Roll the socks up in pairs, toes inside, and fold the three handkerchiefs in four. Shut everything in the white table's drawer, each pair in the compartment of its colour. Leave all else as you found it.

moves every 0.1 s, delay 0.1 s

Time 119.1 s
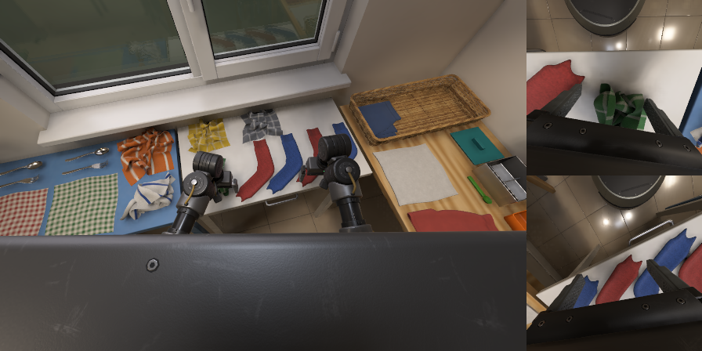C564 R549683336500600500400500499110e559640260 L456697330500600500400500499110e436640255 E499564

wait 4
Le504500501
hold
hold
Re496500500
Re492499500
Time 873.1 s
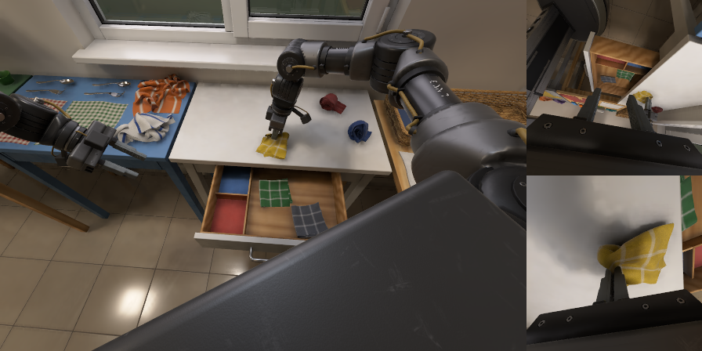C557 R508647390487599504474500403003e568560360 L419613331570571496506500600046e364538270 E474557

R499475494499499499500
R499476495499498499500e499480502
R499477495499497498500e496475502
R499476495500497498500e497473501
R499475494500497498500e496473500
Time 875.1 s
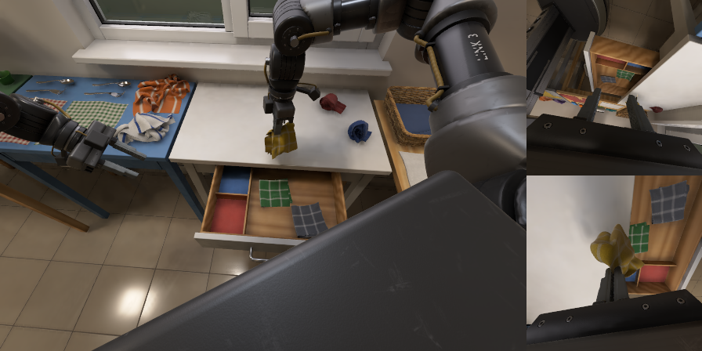C557 R508621370495600499519500402003e568532359 L419613331570571496506500600046e365538271 E474557

hold
hold
hold
hold
hold
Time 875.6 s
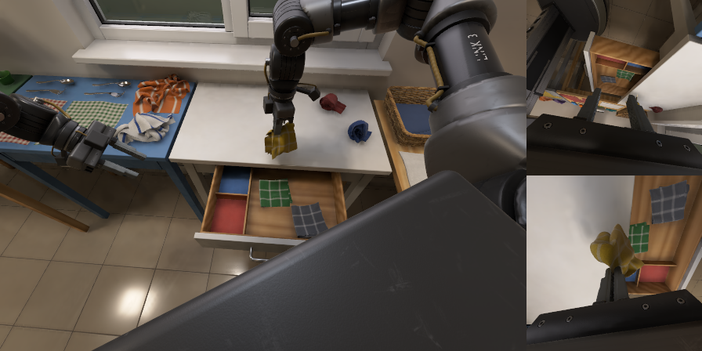C557 R508621370495600499519500402003e568532360 L419613331570571496506500600046e364538271 E474557

R500500494500495500500
R500500487500491500500
R500499481499487499500
R501500478499485499500
R501500476499484499500e499496500
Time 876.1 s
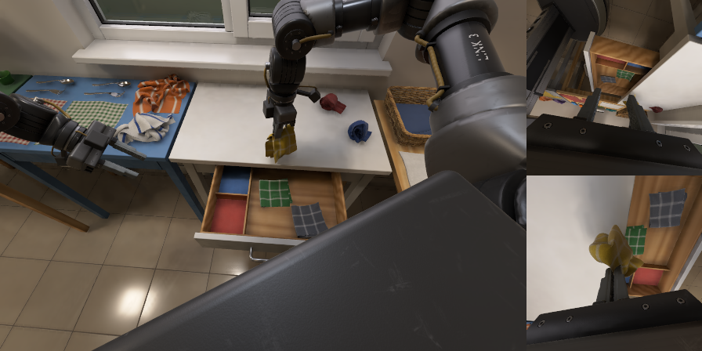C557 R508621365496600498530500405003e568532359 L419613331570571496506500600046e364538271 E474557

R501501476499484499500e498496500
R500501476499483499500e495496500
R501502476499483499500
R501501476499483499500
R501502477499483499500
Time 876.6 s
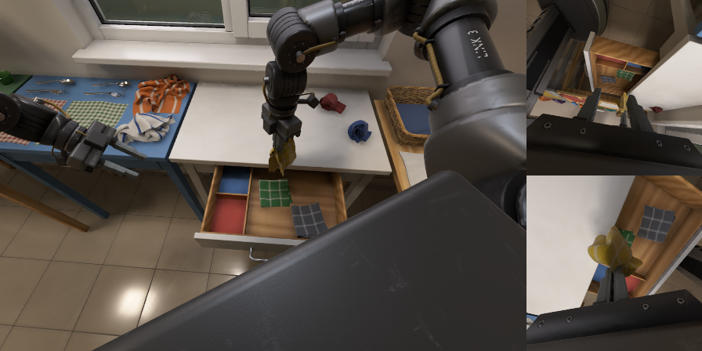C557 R509622353498600496558498418003e566531359 L419613331570571496506500600046e365538271 E474557

R501502478499484499500
R501503477499484499500
R501505476499484499500
R502507476499483498500
R502509477499483498500
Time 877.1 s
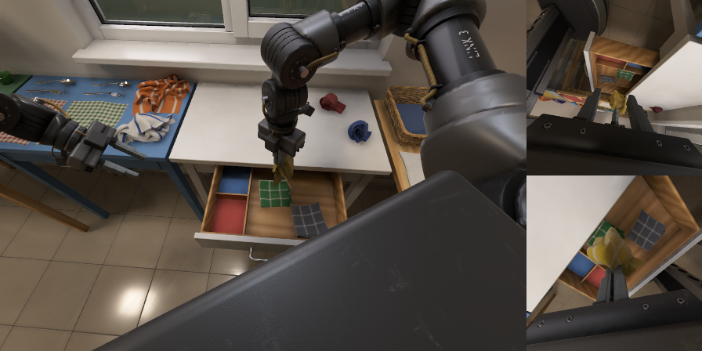C557 R509623342501600495578496437003e562531360 L419613331570571496506500600046e364538271 E474557

R502511477499484499500
R501514478499484499500e482507502
R501515479499484498500
R501516480499484498500
R501519481498484497500
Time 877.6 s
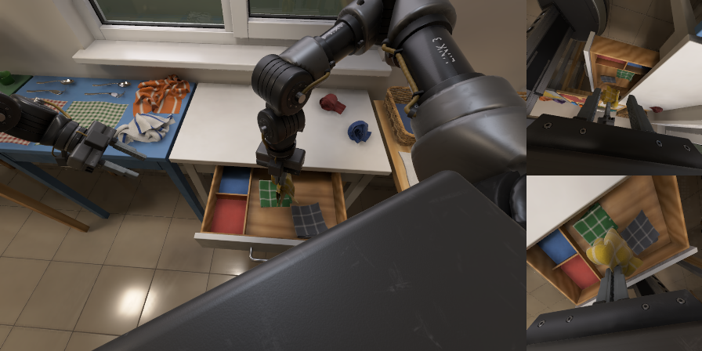C557 R510630328506600494594492467003e552535361 L419613331570571496506500600046e364539271 E474557

R501524483498485496500
R501527486498487496500
R501523489499490497500
R501516493499494498500
R500508496500497499500
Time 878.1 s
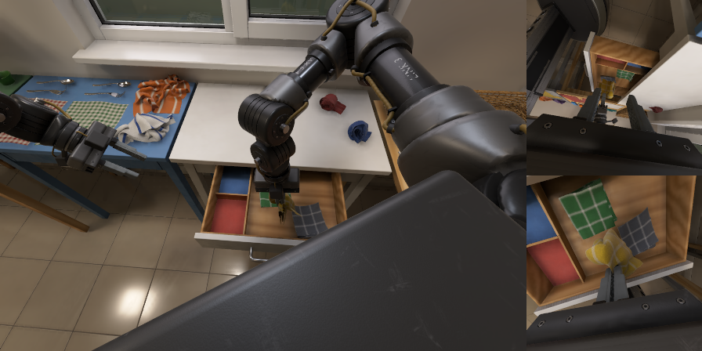C557 R511642320514599494599485492003e540546361 L419613331570571496506500600046e365539271 E474557

hold
hold
hold
hold
hold
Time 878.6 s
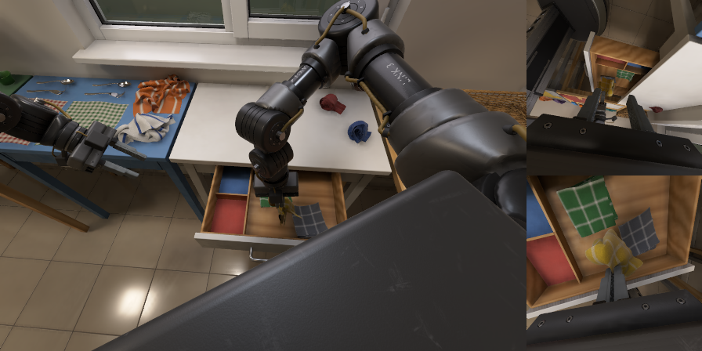C557 R510644319515599494599485494003e538548361 L419613331570571496506500600046e365539271 E474557

hold
hold
R505501499500500498500
R511503497499499496500
R515505495499499495500e493497499 Le501500500
R516508494500500493500e485495498
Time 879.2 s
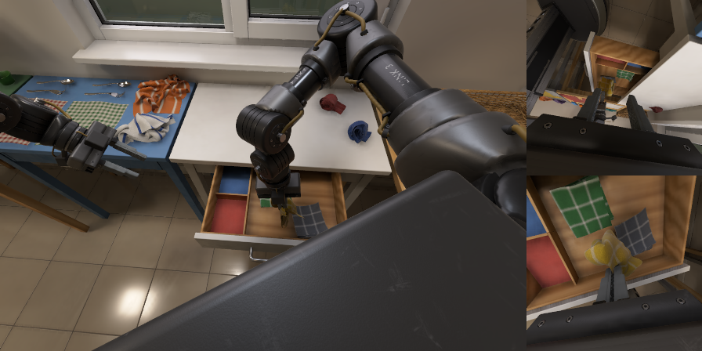C557 R513645318519598493598481495003e538549361 L419613331570571496506500600046e365538271 E474557

R514511494500500492500e482503497
R511514495499499491500e482512496
R507517496499499491500e481515495
R502518497499499491500
R494514499500500493500
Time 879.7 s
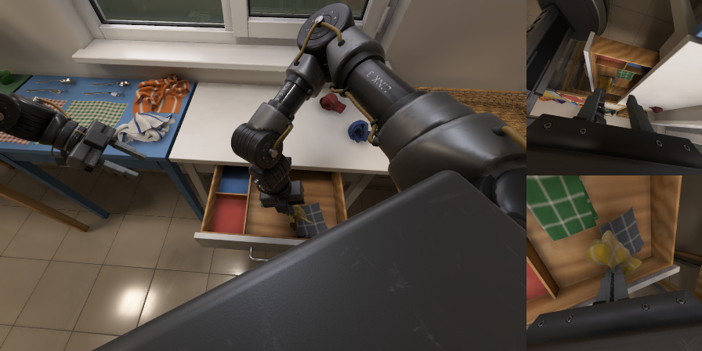C557 R519652316533594493594466496003e530551359 L419612331570571496506500600046e364538271 E474557

R487510500500500496500
R484508501500500497500
R483508501500500497500
R484509501500500498500
R484510501
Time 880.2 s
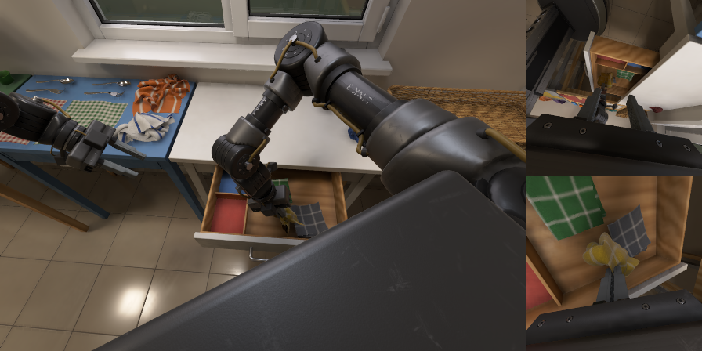C557 R513657316540591492591459496003e519557355 L419612331570571496506500600046e364538271 E474557

R485511501500499499500
R486512501500500498500
R486513501500500498500
R486513501
R487514500500499499500
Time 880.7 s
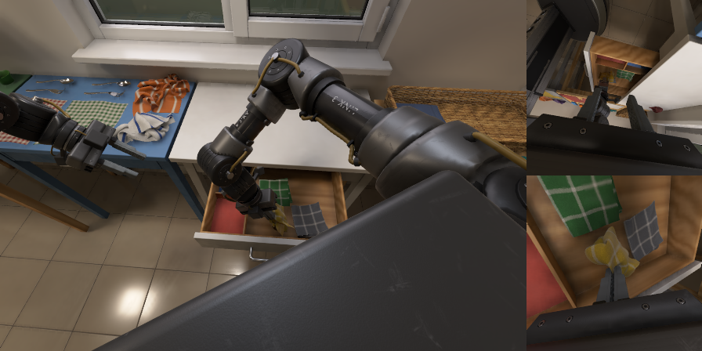C557 R505663317543590492590456496003e511562351 L419612331570571496506500600046e364538271 E474557

R488513501500500499500
R490511501500500499500
R493508500
R497504500
hold
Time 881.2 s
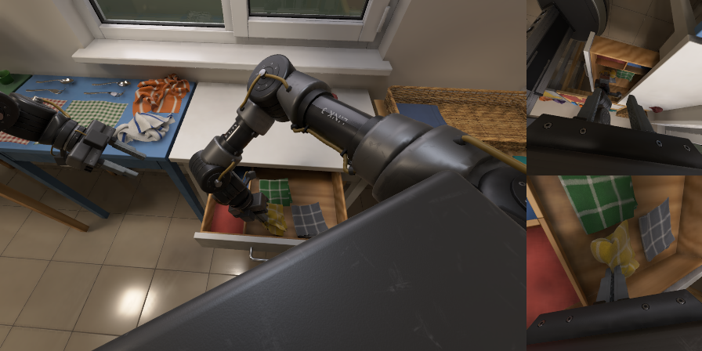C557 R499669317545589492589455497003e506567347 L419612331570571496506500600046e365538271 E474557

hold
hold
R499502500500500499500
R497505500
R496507500501500499500
R496508500501500499500
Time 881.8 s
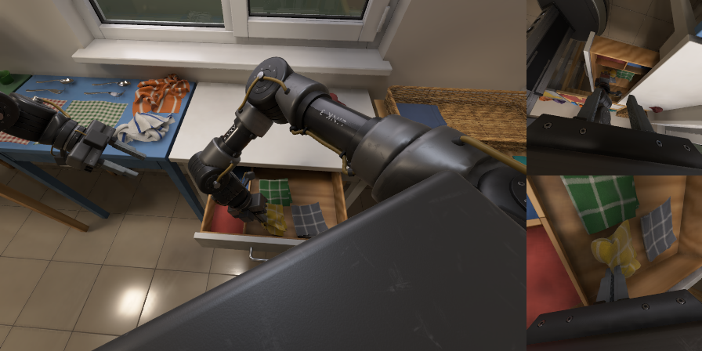C557 R498670317546589492589454497003e505568346 L419612331570571496506500600046e364538271 E474557

R496509500
R496509500
R497508500
R498506500
hold
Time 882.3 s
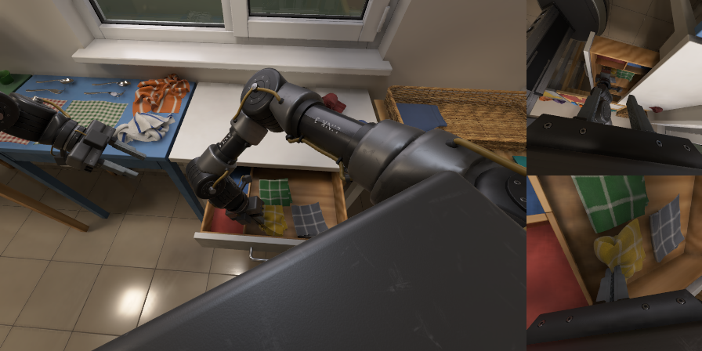C557 R496675317546588493588453496003e502572343 L419612331570571496506500600046e365538271 E474557

hold
hold
R501499500500501499510
R502498500499501499516
R504498500
R505497500500500500519
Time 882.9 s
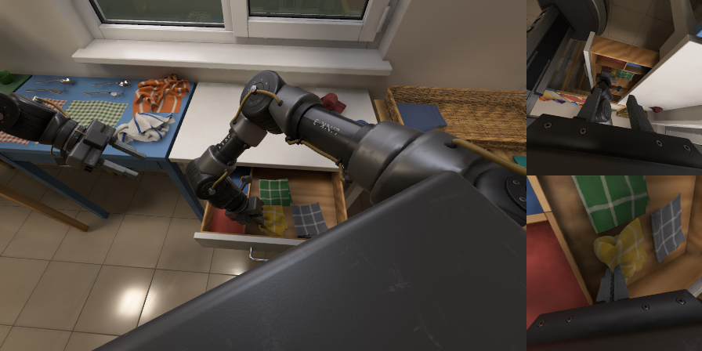C557 R496675317547588492588453496003e502572343 L419612331570571496506500600046e364538271 E474557

R505497500
R503498500
hold
hold
R495500500500500502500
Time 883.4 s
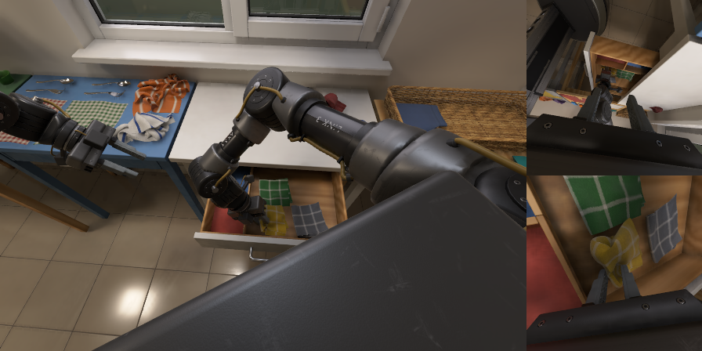C557 R498674317547588492588453496025e504571344 L419612331570571496506500600046e364538271 E474557

R490499500500500504500
R485497501500500506500
R482495501501500507500
R484491501501500507500e500487503
R487486501500500507500
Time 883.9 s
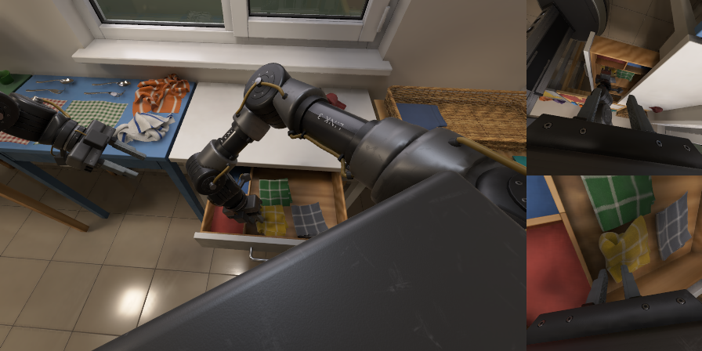C557 R492673318540591492591460496025e504569345 L419612331570571496506500600046e364538271 E474557

R492483501500501508500
R496482500500501509500
R499481500501500509500
R501482500501500508500
R503482499500501507500
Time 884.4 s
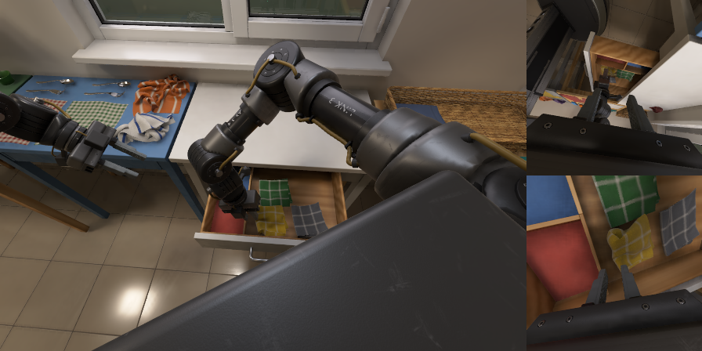C557 R488666318528596493596472495025e510561350 L419613331570571496506500600046e364538271 E474557

R506482499500501507500
R508483500500500507500
R509485499500500506500
R508489499500500504500
R506493499500500503500
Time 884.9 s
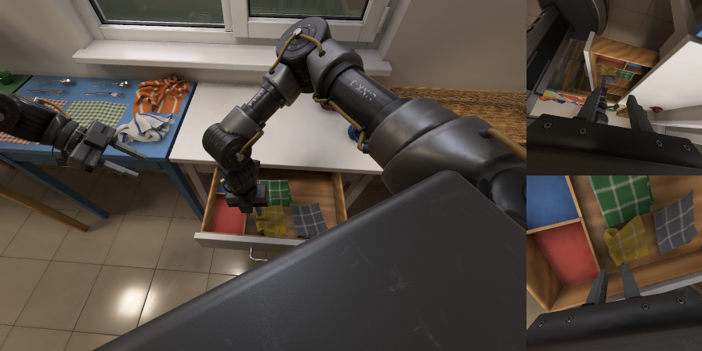C557 R491656318513599494599486494025e521555356 L419613331570571496506500600046e364538271 E474557

R503496500
hold
hold
R503502502501500501500
R506505504501500502503
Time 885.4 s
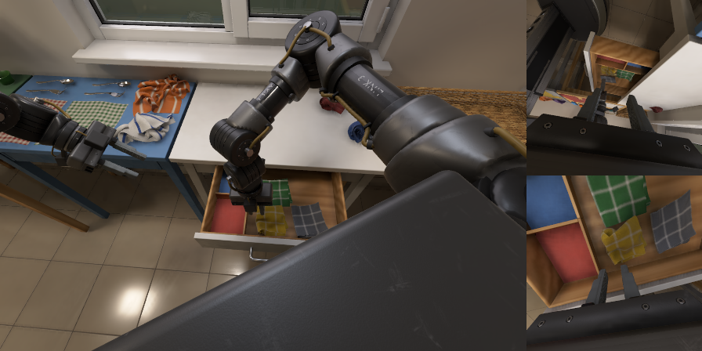C557 R493654318510599494599489494025e524553357 L419613331570571496506500600046e365538271 E474557

R509507505501500502500
R510509506502500503504
R510511507502500503500
R510512507502501503500
R508512507502500504500
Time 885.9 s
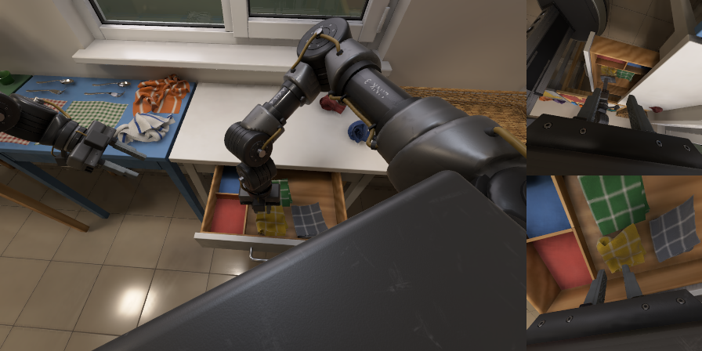C557 R497658320506600497600494494029e530557358 L419613331570571496506500600046e364538271 E474557

R507512507502500504504
R507513507502500503500e513508502
R506514507502500502500e510508501
R504514506e508510500
R504515505e507510500
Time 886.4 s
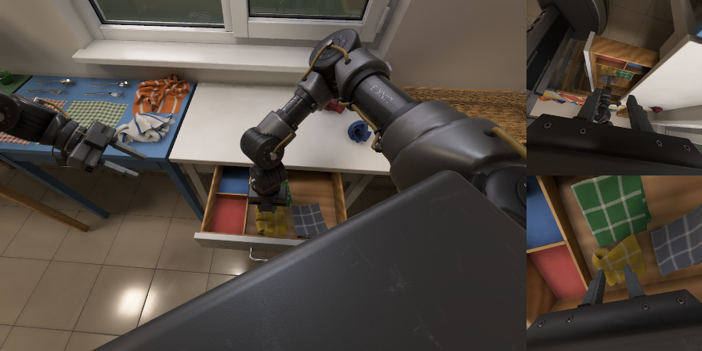C557 R501665324501600500600499493033e538562359 L419613331570571496506500600046e364538271 E474557

R503515505
R502515505
R501515504
R500515503
R500513503
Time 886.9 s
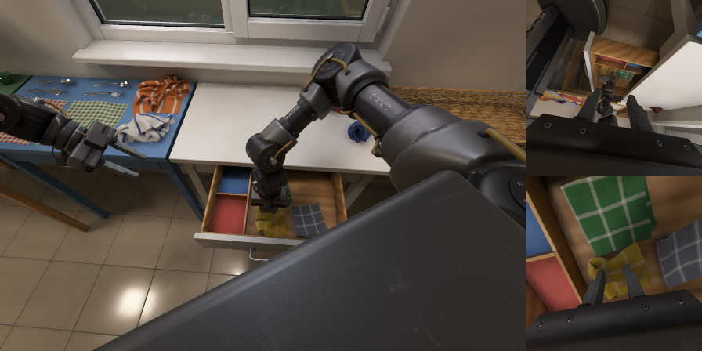C557 R503674327501600500600499493033e540568359 L419613331570571496506500600046e364538271 E474557

R500508502
R501504500
hold
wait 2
R500501500
R499502501499500501500
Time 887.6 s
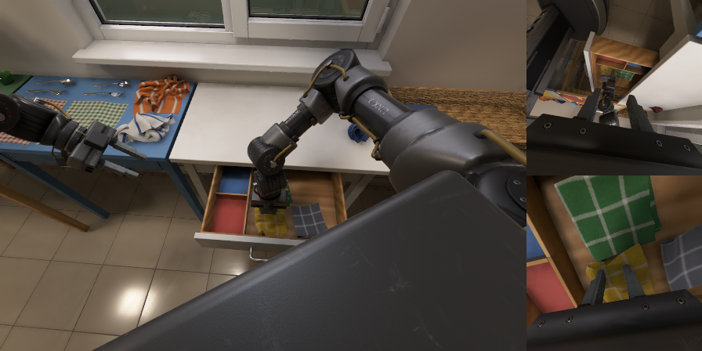C557 R503677327500600500600500493033e541571358 L419613331570571496506500600046e365538271 E474557

R499503500
R500504500
R500504500e504509498
R500504500e507511498
R500504500e505509498
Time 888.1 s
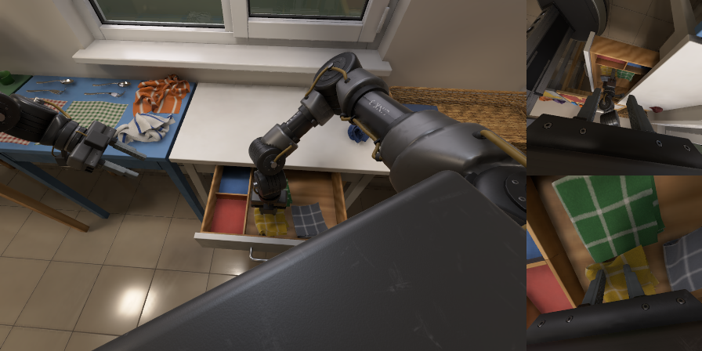C557 R502679328500600499600500493033e542573358 L419613331570571496506500600046e365538271 E474557

R500504500
R500505500
R500505500
R500500500
hold
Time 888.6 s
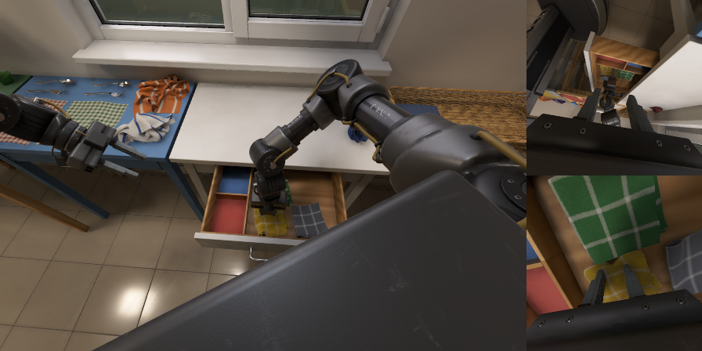C557 R502680328500600499600500493033e544575358 L419613331570571496506500600046e365538271 E474557

hold
hold
hold
hold
R500502500501500500500
hold
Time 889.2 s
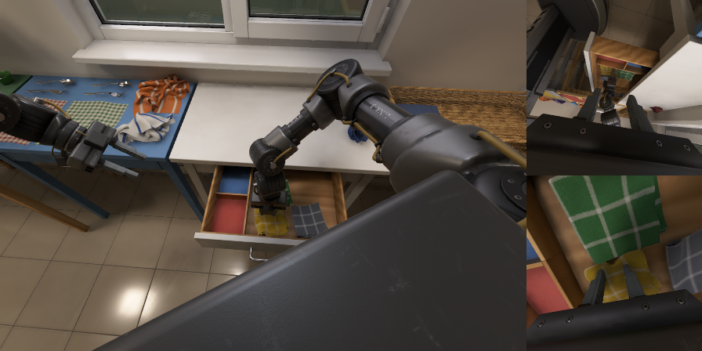C557 R502680328500600499600500493033e544575358 L419613331570571496506500600046e365538271 E474557

R501502500
hold
R501498500
R501492500
R501484500
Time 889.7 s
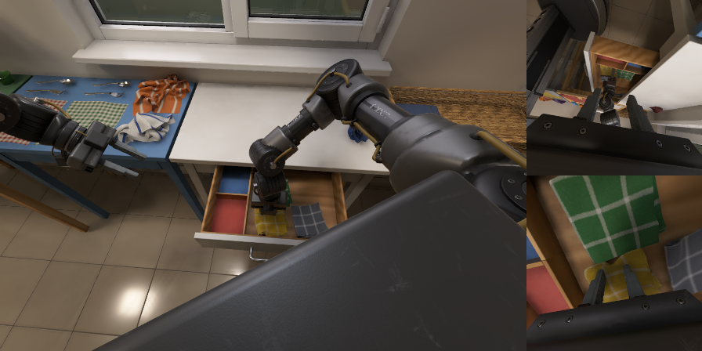C557 R503680328500600500600500493033e544575358 L419613331570571496506500600046e365538271 E474557

R501479499501501499504
R501478499502502499500
R502478499502502500508
R504478499502502500500
R505479497502502499503
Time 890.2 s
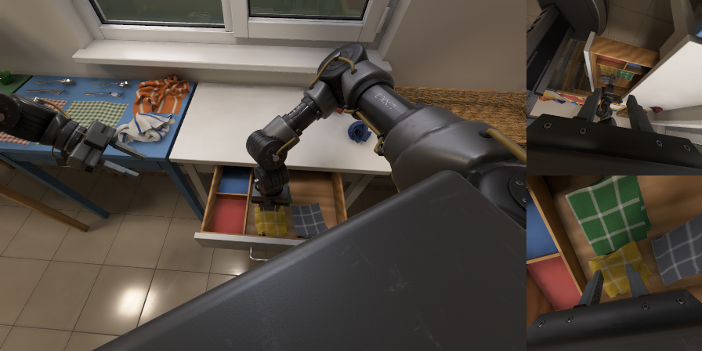C557 R504668327500600503600500491041e543568359 L419613331571571496506500600046e365538271 E474557

R505480496503503499500
R505481496
R505484497502502500500
R504489498
R503495499
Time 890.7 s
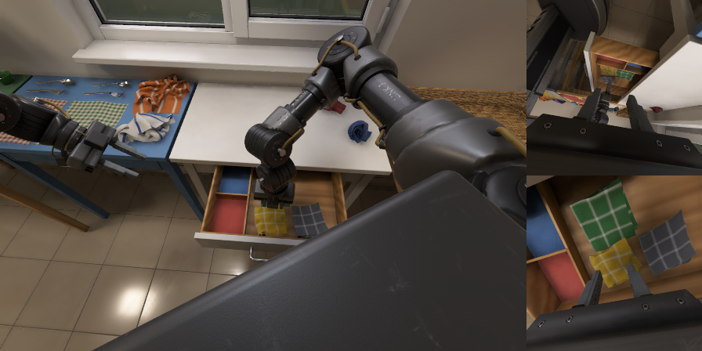C557 R506659326500600507599501486044e542561360 L419613331571571496506500600046e365538271 E474557

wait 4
R500500499
hold
R499500499
hold
hold
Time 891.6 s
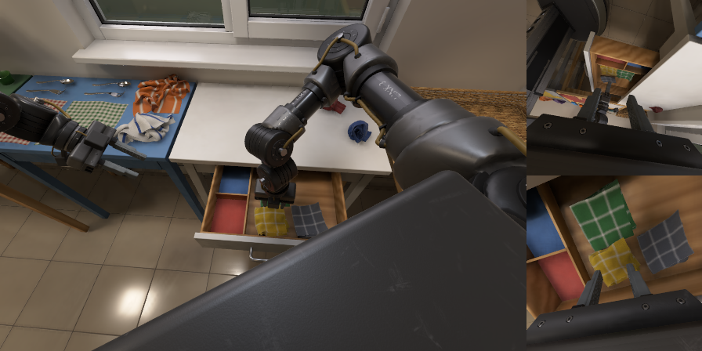C557 R506658325501600507599500487044e541560360 L419613331570571496506500600046e364538271 E474557

hold
R505490503502502499506e498488502
R510480506503503499515e499477502
R514471509505505499500e502472502
R518467512506506499510e506469502
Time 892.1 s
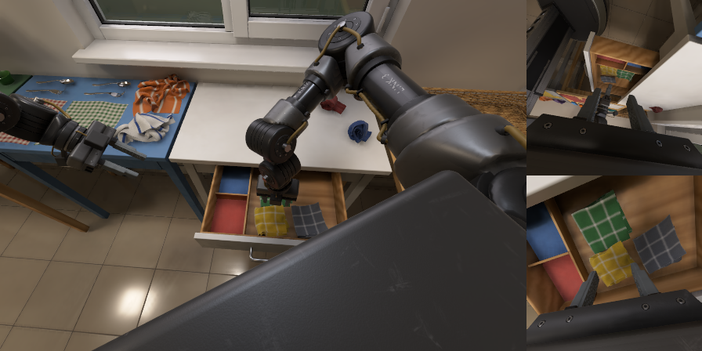C557 R509652327502599510599500483059e541555361 L419613331571571496506500600046e365538271 E474557

R522466516506507498500e510462501
R526469518506507498507e509458498
R529475519506507498500e516464498
R532480521505508498505e530474499
R534483523504508498500
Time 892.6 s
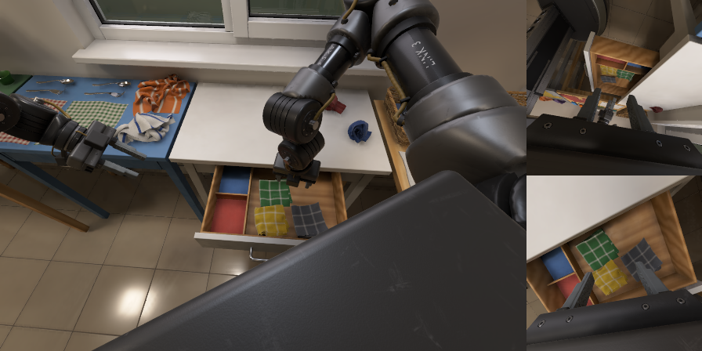C557 R522636336506598521596500471080e547536361 L419613331571571496506500600046e365538271 E474557

R536485523503507498504
R536487523503507498500
R536488523504507498505
R535490523504507498500
R535492525503507498504e548495488
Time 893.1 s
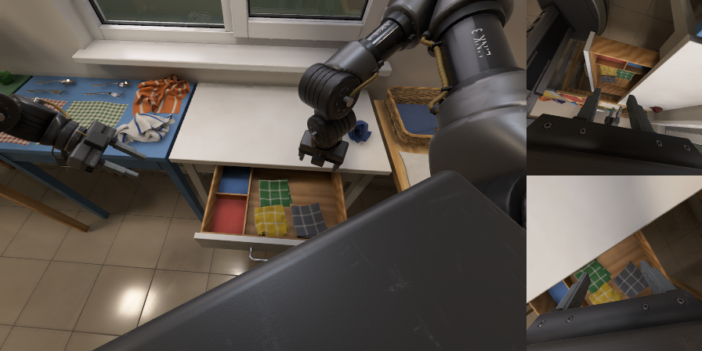C557 R541629348512596526591499458089e571529358 L419613331570571496506500600046e364538271 E474557

R535494526503507499500e545497485
R535495526504507499503
R534497527503506498500
R533498528503506498500
R533500529502506499500
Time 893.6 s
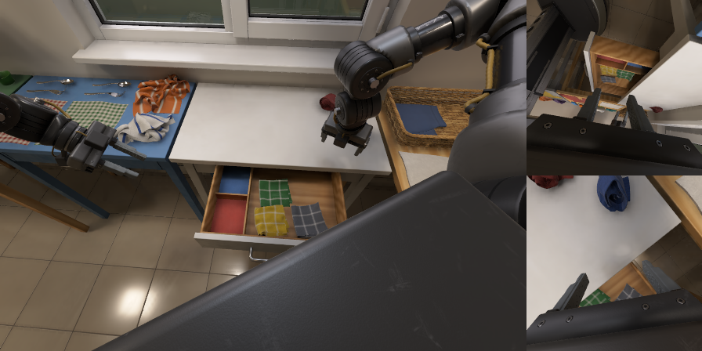C557 R558627361517594528585500448096e595529350 L419613331570571496506500600046e364538271 E474557

R532502531502506499504
R530503531502506499500
R528504530502505499500e514505491
R522504525502504499500
R514503518501503499500
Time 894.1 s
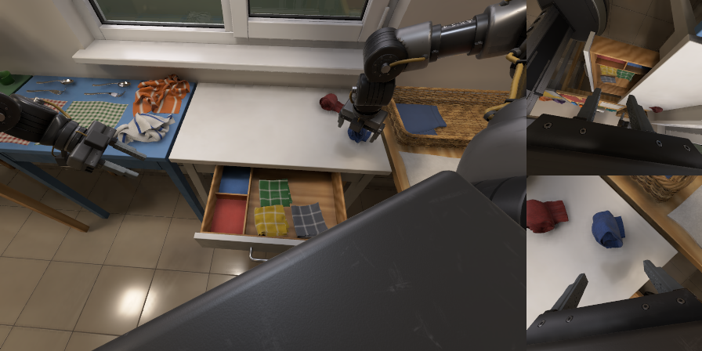C557 R576628378523593529579500439100e609533343 L419613331570571496506500600046e364538271 E474557

R507502508
hold
hold
hold
R500500501
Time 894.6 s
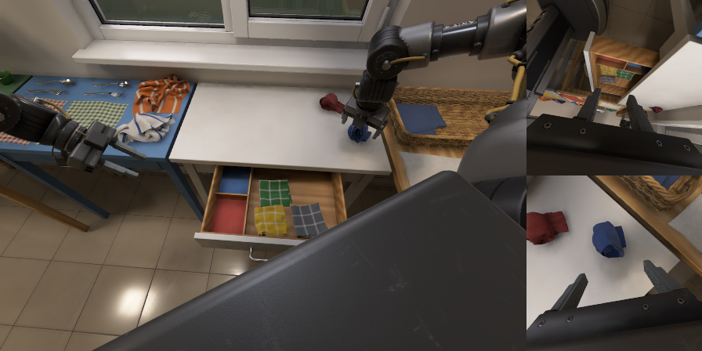C557 R579629382524593529578500437100e610534342 L419613331570571496506500600046e364538271 E474557

R501501503
R502502505
R502503505
R502503504501500500500e501505500
R502503504e503507499
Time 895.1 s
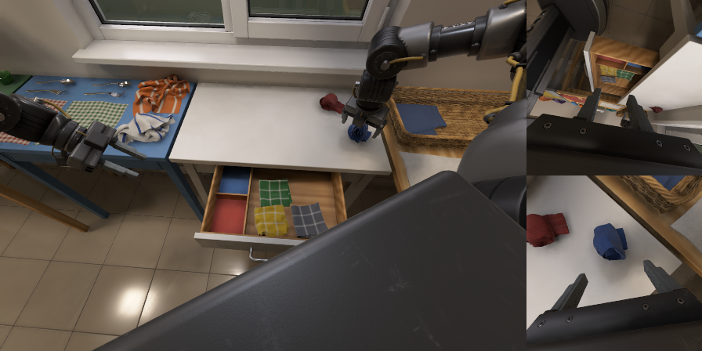C557 R579630383524593529578500437100e610535342 L419613331570571496506500600046e364538271 E474557

R502503504e503507499
R502503504
R502503504
R502503504
R502503504
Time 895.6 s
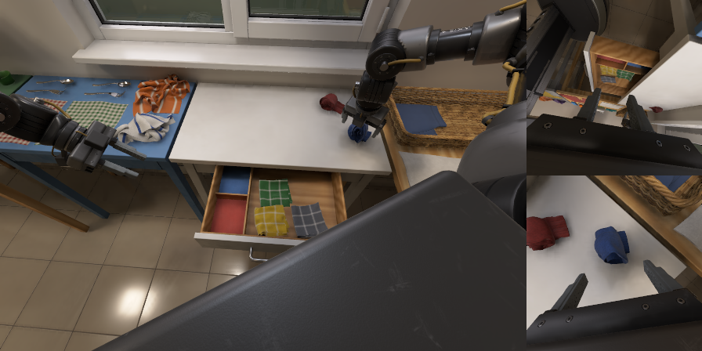C557 R580632385524593530578500437100e611537342 L419613331570571496506500600046e364538271 E474557

R502503504
R502503504
R502503504
R502504504
R502504503e501506500
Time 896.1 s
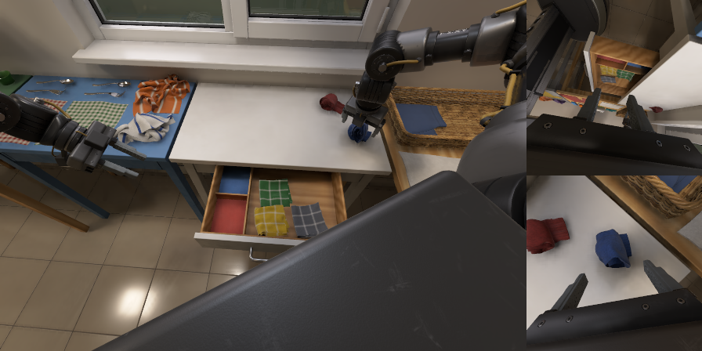C557 R581633388524593530578500437100e611538343 L419613331570571496506500600046e364538271 E474557

R502504503e501507500
R502504503e502506499
R502504504
R502504504
R501504503
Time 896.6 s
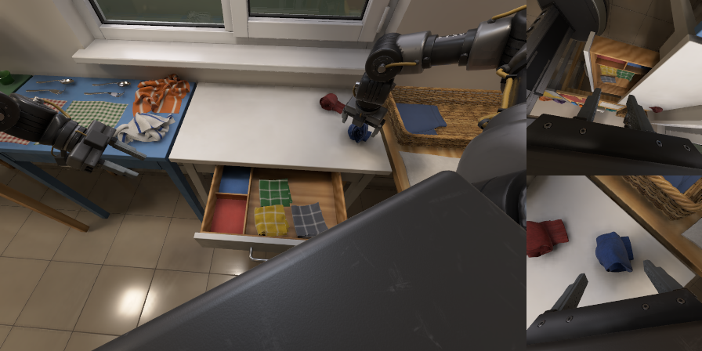C557 R583635390524593530578500437100e611541343 L419613331570571496506500600046e364538271 E474557

R501504502
R502504502e502506499
R502505503e503508498
R502505503
R501505503
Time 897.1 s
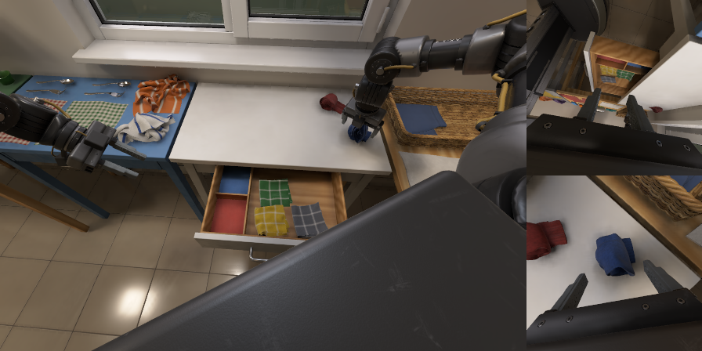C557 R584638391524593529578500437100e611544343 L419613331570571496506500600046e364538271 E474557

R501504503
R501505502
R502505501
R502505501
R502505502
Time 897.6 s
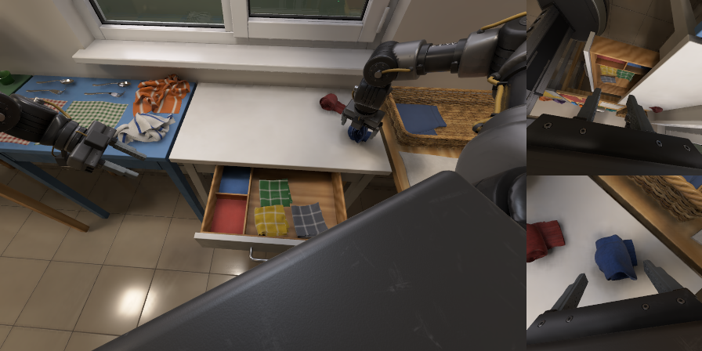C557 R584641393524593529578500437100e611545343 L419613331570571496506500600046e364538271 E474557

R501505502
R501505502
R501505502
R501505502
R501504501
